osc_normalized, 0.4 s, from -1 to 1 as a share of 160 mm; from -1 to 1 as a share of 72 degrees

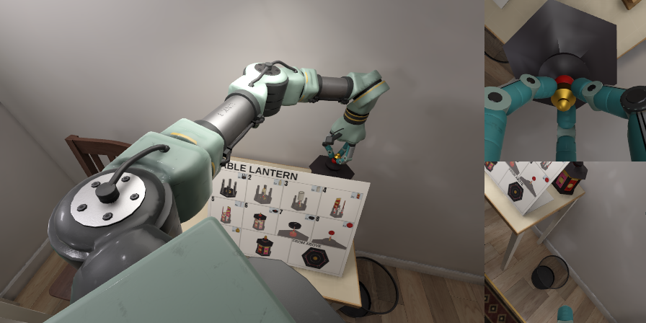R 380 -262 417, 34 78 -52, 92 -39 2, 142, tips 0 -82 147, 71 41 147, -71 41 147. L 628 273 192, 0 0 -100, -48 88 0, 16, tips 0 15 145, 14 -9 146, -15 -7 146. Base. Head 52 47. Camera 75 62 712, 41 54 -73, 79 -61 0

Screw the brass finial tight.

[0.000, 0.000, 0.000, 0.000, 0.000, 0.000, -1.00, 0.000, 0.000, 0.000, 0.000, 0.000, 0.000, 0.000, 0.000, 0.000, 0.002, 0.001, -0.002, -0.006, 0.003, -0.626, 0.99, 0.000, 0.000, 0.000, 0.006, 0.002, 0.002, 0.000, 0.000, 0.000, 0.000, 0.000, 0.000, 0.000, 0.000]
